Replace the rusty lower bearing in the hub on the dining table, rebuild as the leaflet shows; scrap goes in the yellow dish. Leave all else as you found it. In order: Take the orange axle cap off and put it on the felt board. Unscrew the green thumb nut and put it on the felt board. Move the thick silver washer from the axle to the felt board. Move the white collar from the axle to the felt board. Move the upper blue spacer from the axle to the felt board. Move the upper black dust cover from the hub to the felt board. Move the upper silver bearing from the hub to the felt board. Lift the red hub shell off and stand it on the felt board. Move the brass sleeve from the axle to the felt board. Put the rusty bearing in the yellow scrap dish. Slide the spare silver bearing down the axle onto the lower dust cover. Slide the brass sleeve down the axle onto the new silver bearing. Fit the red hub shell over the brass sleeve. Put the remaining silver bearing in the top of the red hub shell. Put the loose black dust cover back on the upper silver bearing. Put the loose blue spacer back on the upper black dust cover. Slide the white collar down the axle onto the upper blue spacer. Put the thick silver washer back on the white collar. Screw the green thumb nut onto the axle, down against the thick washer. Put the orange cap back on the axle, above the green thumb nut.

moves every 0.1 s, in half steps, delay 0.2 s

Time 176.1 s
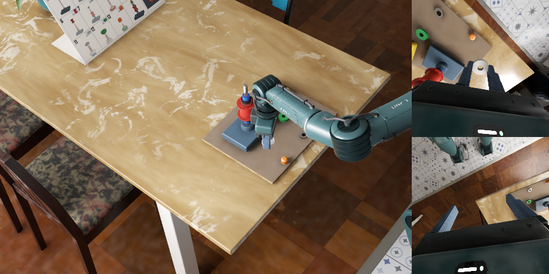C551 R628806580500600500420500440110e674765638 L511854533499600502475501403032e556783473

L481414554e480496552
L476424566e477492570
L471440580
L467456589
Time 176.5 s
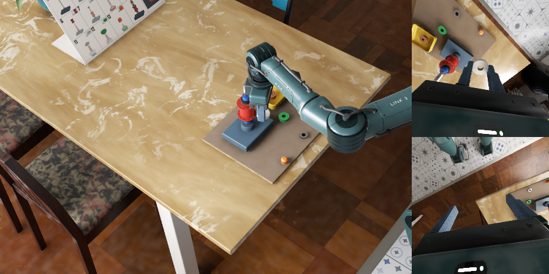C551 R628806580500600500420500440110e674765638 L508833541499600502475501403032e553781480

L469472588
L471488580
L477498564
L482504544
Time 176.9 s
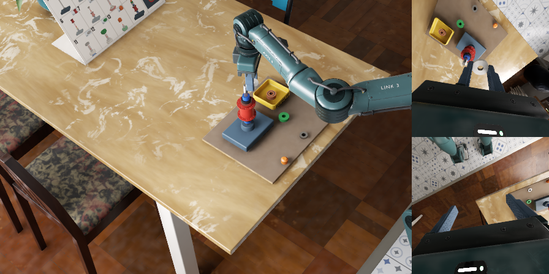C551 R628806580500600500420500440110e673765638 L502823560500600501475502403032e549780501

L488504526
hold
hold
hold
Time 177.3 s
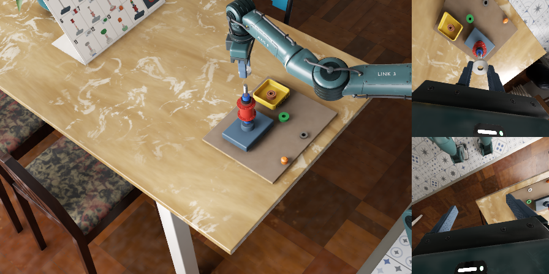C551 R628806580500600500420500440110e673765638 L498823570500600501475501403032e549779515

hold
hold
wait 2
L500514500
L500530500
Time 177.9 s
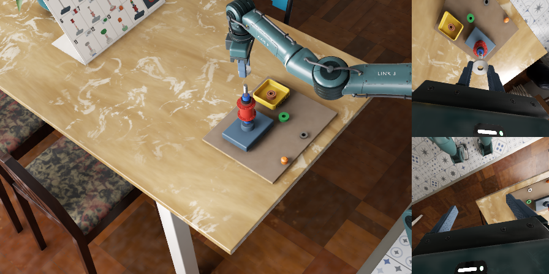C551 R628806580500600500420500440110e674765638 L498823570500600501475501403032e549779515

L500544500
L500552500
L500544500
L498528500
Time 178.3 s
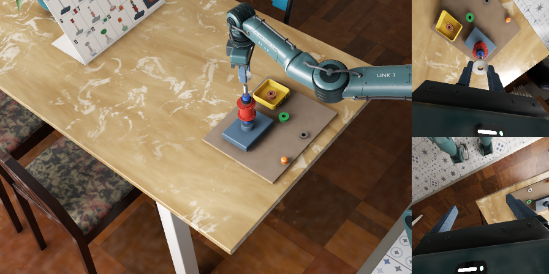C551 R628806580500600500420500440110e674765638 L498830570500600501475501403032e550782515

L500520500
L500522500
L500534500
L500544500
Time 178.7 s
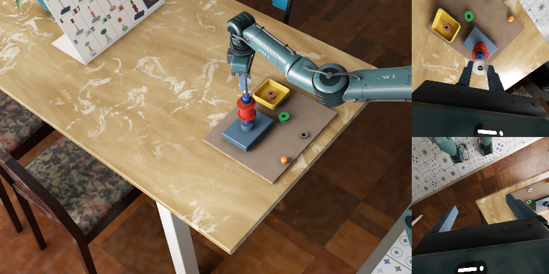C551 R628806580500600500420500440110e674765638 L498837570500600501475501403032e550785515

L500546502
L500540500
L500524500
L500510500
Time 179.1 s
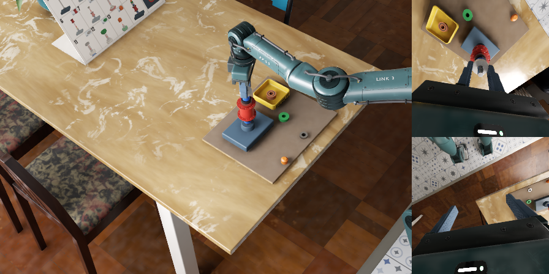C551 R628806580500600500420500440110e674765638 L498846570500600501475501403032e551788516

L500504500
hold
hold
L500504500500500500514
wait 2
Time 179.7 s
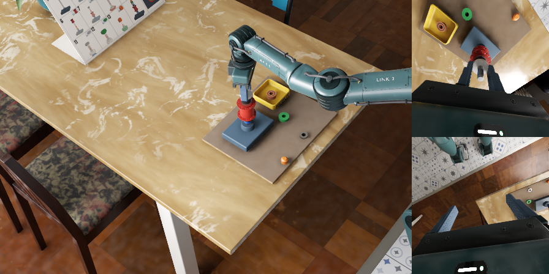C551 R628806580500600500420500440110e674765638 L498848570500600501475501403032e551790516

hold
L510494498e497492486
L529486493
L554484486
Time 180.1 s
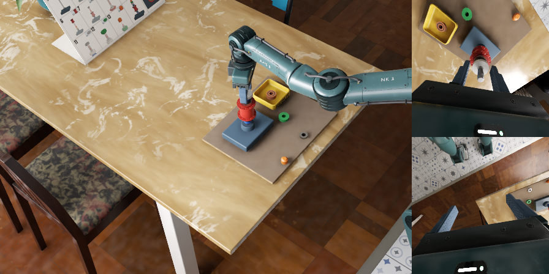C551 R628806580500600500420500440110e674765638 L498848570500600501475501403046e551790516

L580490482
L594504480
L598522481
L591544485
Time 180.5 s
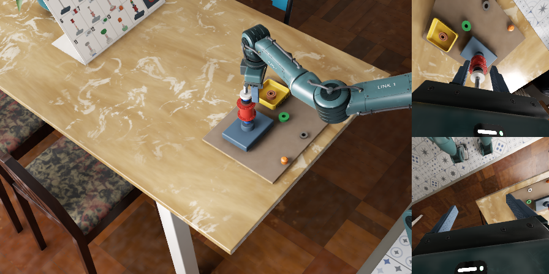C551 R628806580500600500420500440110e674765638 L509845568499600502475501403046e550789503

L580566488
L565582490
L554592493
L542596495e507526502
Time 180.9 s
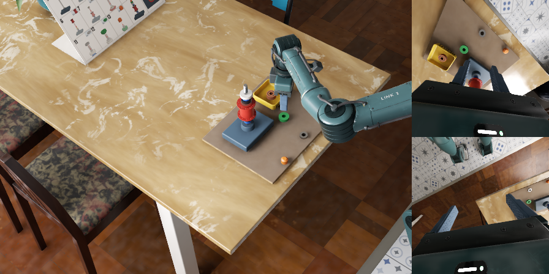C551 R628806580500600500420500440110e674765638 L528854564499600501475501403046e552792492

L534596497
L524586498
L516570496
L508546498
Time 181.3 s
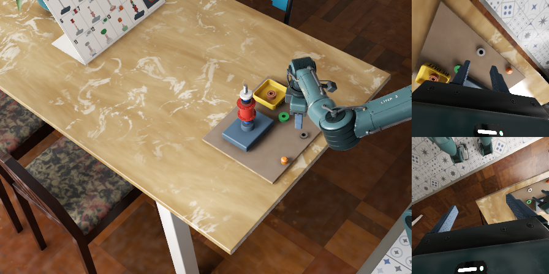C551 R628806580500600500420500440110e674765638 L538875563499600501475501403046e554799492

L502524500
L500508502
L500502500
hold
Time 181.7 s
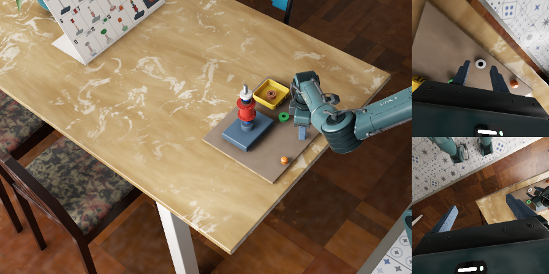C551 R628806580500600500420500440110e674765638 L540886563499600501475501403046e555803494

hold
L500512498
L500524498
L500520500
L500510500
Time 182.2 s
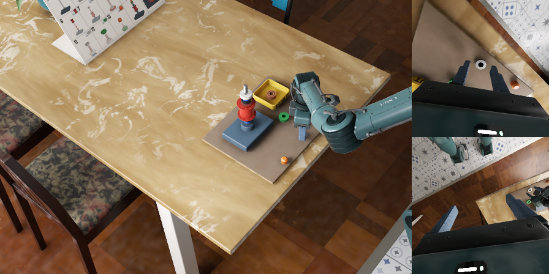C551 R628806580500600500420500440110e674765638 L540887563499600501475501403046e555804494

hold
hold
hold
L500500500500500500460
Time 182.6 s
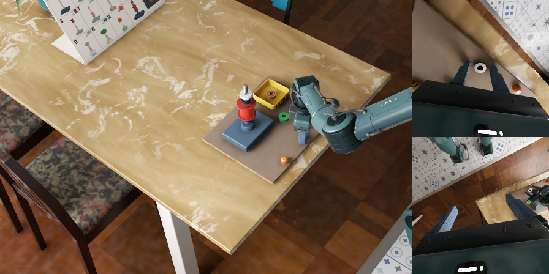C551 R628806580500600500420500440110e674765638 L540890563499600501475501403046e556805495

L500500500500500500460
L500500500500500500460
L500500500500500500465
hold
hold
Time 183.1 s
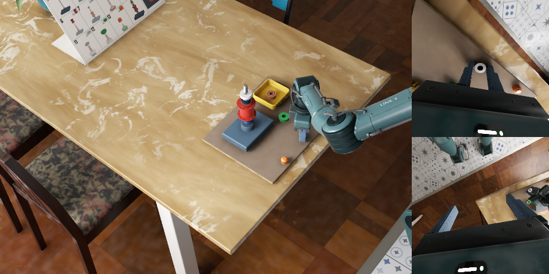C551 R628806580500600500420500440110e674765638 L540890563499600501475501403026e556805495

L500492500
L500482500
L498462500
L498442500
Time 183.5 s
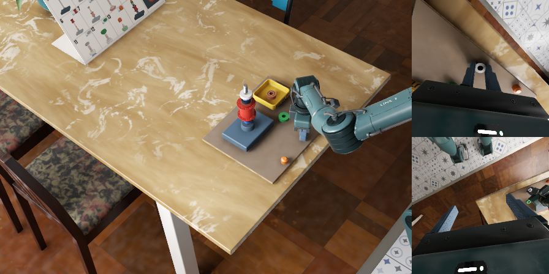C551 R628806580500600500420500440110e674765638 L540890563499600501475501403022e556805494

L498424500
L496410501
L490400502
L488398501e489458490
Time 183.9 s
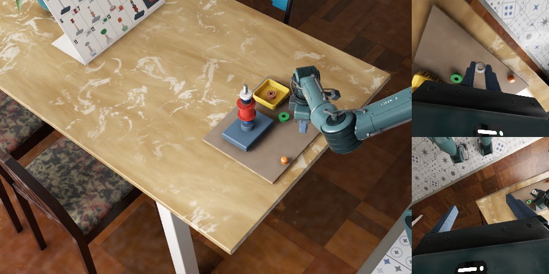C551 R628806580500600500420500440110e674765638 L540878563499600502475501403022e554800491

L482400502
L476402504
L465406507
L453412510
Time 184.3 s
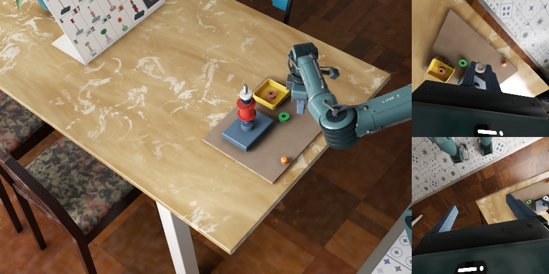C551 R628806580500600500420500440110e674765638 L537856563499600502475501403022e552792489

L441422513
L429432514
L418446517
L407462517
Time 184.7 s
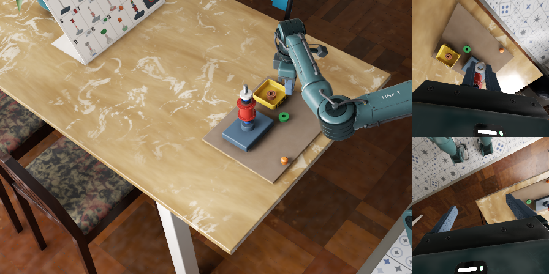C551 R628806580500600500420500440110e674765638 L527836565500600502475501403022e551787492

L409478517
L417490515
L435498510
L454502507
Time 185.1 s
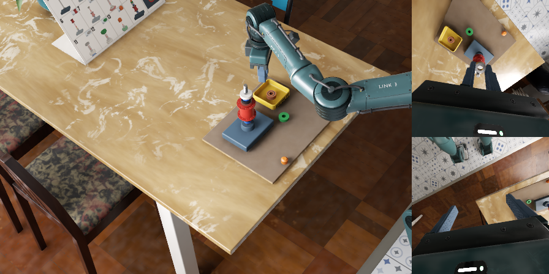C551 R628806580500600500420500440110e674765638 L509827568501600502475502403022e549784505

L472504505
hold
hold
hold
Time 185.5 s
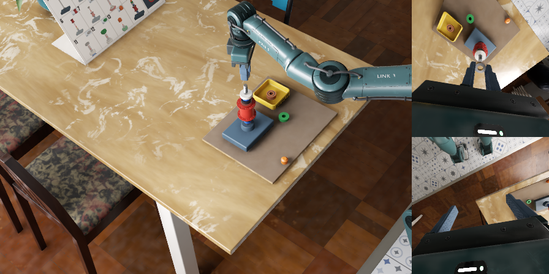C551 R628806580500600500420500440110e674765638 L498827570500600502475502403022e550782515

hold
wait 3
L500508500
L500518500
L500530500
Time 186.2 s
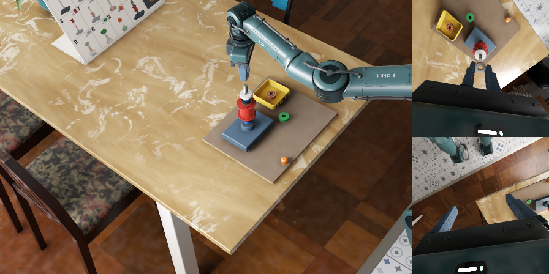C551 R628806580500600500420500440110e674765638 L498827570500600501475501403022e550782515

L500534500
L500528500
L500518502
L500514500
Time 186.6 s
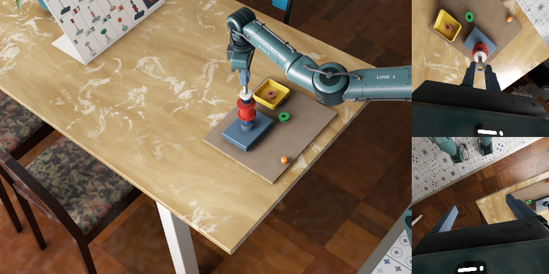C551 R628806580500600500420500440110e674765638 L498833570500600501475501403022e550784515

L500516500
L500528500e500504500
L500538500
L500538500
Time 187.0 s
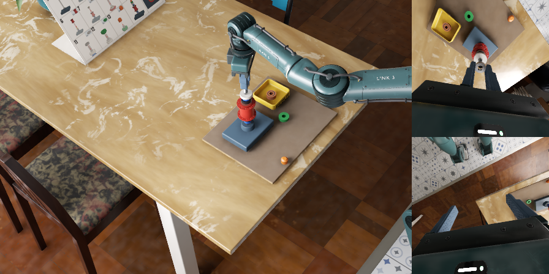C551 R628806580500600500420500440110e674765638 L498837570500600501475501403022e550786515

L500532500
L500520500
L500510500
hold
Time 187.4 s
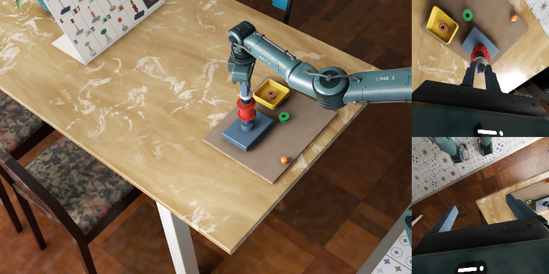C551 R628806580500600500420500440110e674765638 L498845570500600501475501403022e551788515

hold
hold
L500502500500500500530
hold
hold
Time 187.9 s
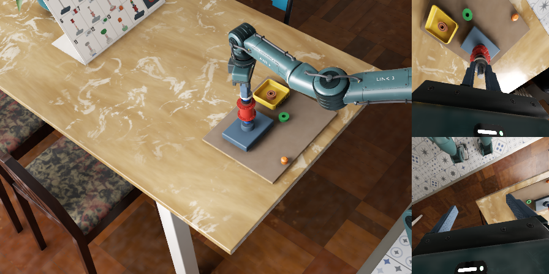C551 R628806580500600500420500440110e674765638 L498846570500600501475501403022e551789515

L500500500
hold
hold
L510496498
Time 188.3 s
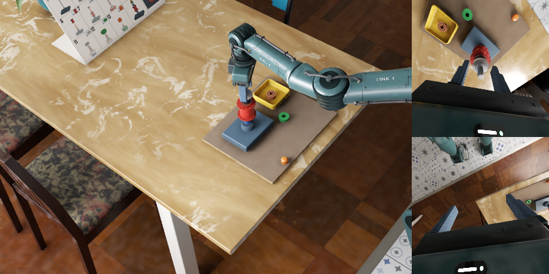C551 R628806580500600500420500440110e674765638 L498846570500600501475501403052e551789515

L526488496
L548484496
L570490499
L581510508500500498500
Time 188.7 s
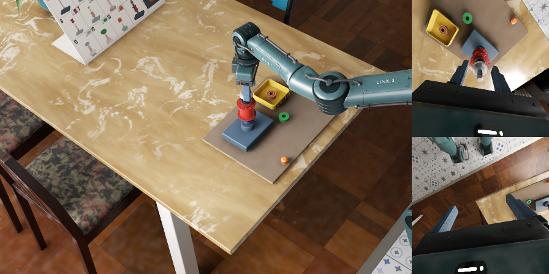C551 R628806580500600500420500440110e674765638 L502844570499600502475501403052e550789512

L578534522
L563556529
L547574531e508526515
L534584528
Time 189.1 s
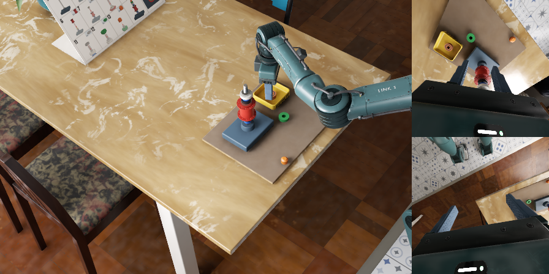C551 R628806580500600500420500440110e674765638 L518848573499600501475501403052e551792504

L523588525
L516590521
L513588517
L508578515
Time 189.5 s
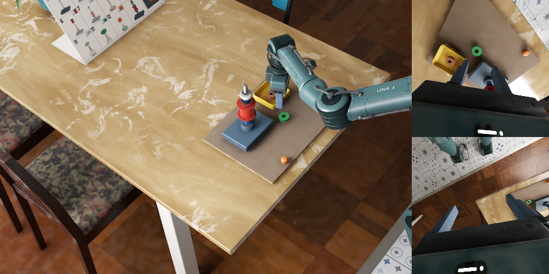C551 R628806580500600500420500440110e674765638 L525867579500600501475501403052e553798508

L504562509
L503542503
L500522502
L500508500
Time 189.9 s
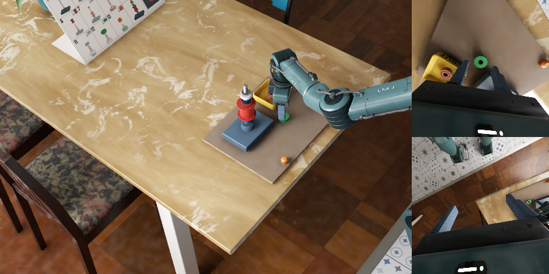C551 R628806580500600500420500440110e674765638 L527882581500600501475501403052e557806515

L500502500
hold
hold
L500518498
L501532498
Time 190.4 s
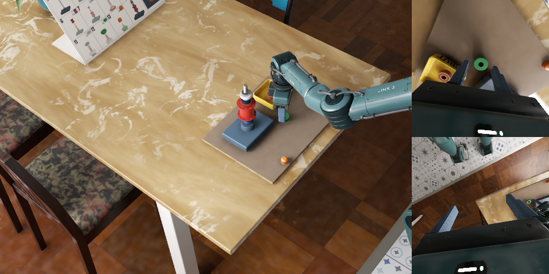C551 R628806580500600500420500440110e674765638 L526884581500600501475501403052e557807515

L501528498
L498514500
hold
hold
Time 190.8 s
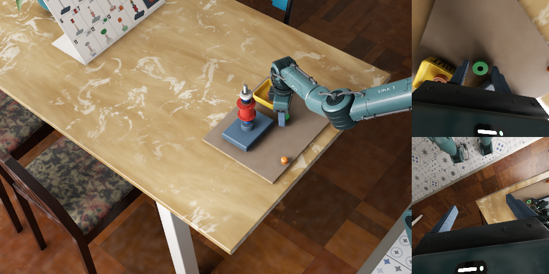C551 R628806580500600500420500440110e674765638 L526889581500600501476501403052e558809517

hold
L500500498500500500460
L500500500500500500460
L500500500500500500460
L500500500500500500460
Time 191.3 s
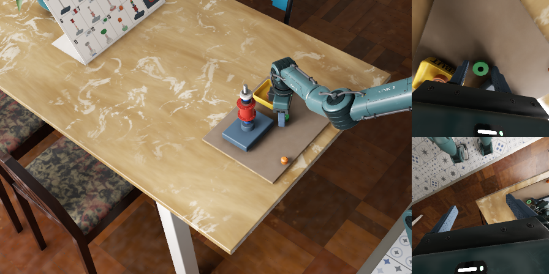C551 R628806580500600500420500440110e674765638 L526890581500600501475501403052e559809517

L500500500500500500467
hold
L500492500
L500480500
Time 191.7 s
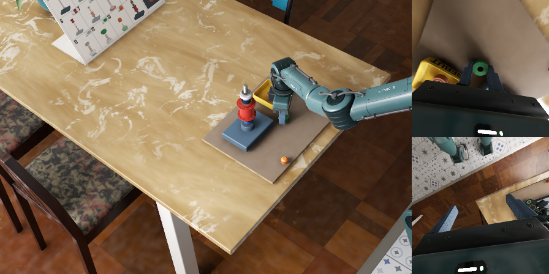C551 R628806580500600500420500440110e674765638 L526890581500600501475501403031e559809517

L498462500e486478487
L498442500500496500500
L498420500500492500500
L498406499500490500500
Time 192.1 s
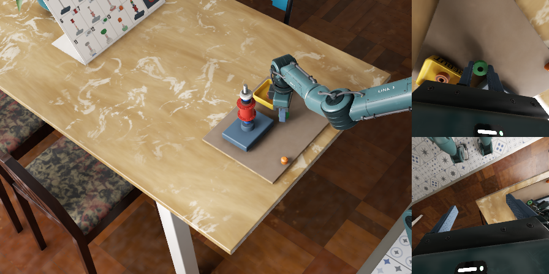C551 R628806580500600500420500440110e674765638 L526885581500600501475501403031e557807515

L495398497500488500500
L493396498500484498500
L489396497500478498500
L484396496500472500500e488460493
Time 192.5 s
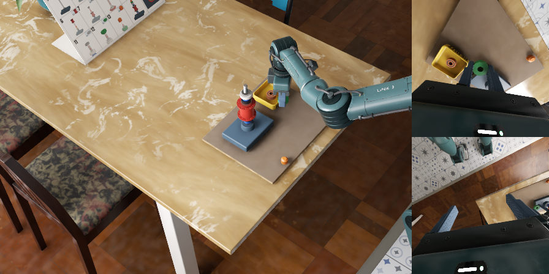C551 R628806580500600500420500440110e674765638 L526866581499600502482502402031e553800510

L480398493500464500500e487456499
L470402489498454500500
L461412485500444498500
L452422481500434500500
